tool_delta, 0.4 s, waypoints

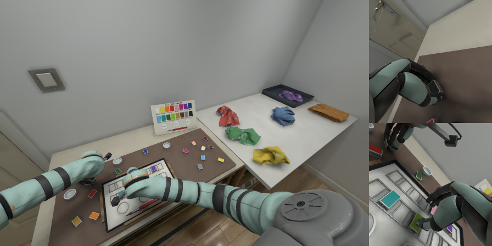R -194 572 302, -5 99 10, -49 -11 87, 37, tips 12 15 105, 18 64 105, 4 64 105. L -404 595 307, 1 100 0, 99 -1 -14, 26, tips 13 -20 104, 18 -58 105, 3 -59 105. Base. Camera 627, 3 62 78, 100 -4 0

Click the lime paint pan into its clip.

R500503513496500500499t500500500i500500500m500500500 L500501500500500500486t501494499i500504499m500503499 B500500500
